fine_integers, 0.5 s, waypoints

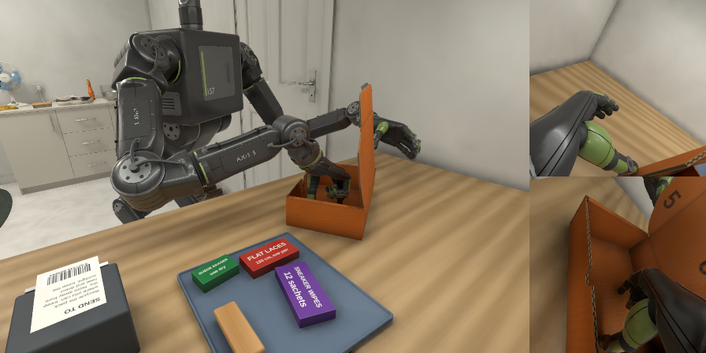R 467 -119 17, 11 -6 -99, 54 84 1, 48, tips 13 2 124, 14 86 125, 6 44 73, -10 41 65, -21 40 58. L 589 86 124, 12 -93 -34, -99 -13 0, 85, tips 14 2 125, 21 -98 125, 4 -98 125, -13 -99 121, -27 -99 105. Base. Camera 610 -737 349, -42 83 -38, 90 44 -3
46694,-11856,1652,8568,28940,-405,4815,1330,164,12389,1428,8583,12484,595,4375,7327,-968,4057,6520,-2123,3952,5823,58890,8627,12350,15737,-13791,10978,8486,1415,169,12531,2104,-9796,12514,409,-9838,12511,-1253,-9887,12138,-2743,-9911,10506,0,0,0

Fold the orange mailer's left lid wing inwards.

46441,-12204,-395,8569,29053,-326,3320,1527,665,12478,1569,8615,12535,600,4381,7150,-971,4061,6538,-2130,3887,5758,56418,3216,12304,15621,-13895,10945,9105,1572,748,12326,2107,-9799,12512,405,-9830,12560,-1259,-9904,12136,-2740,-9932,10541,-2,14,7
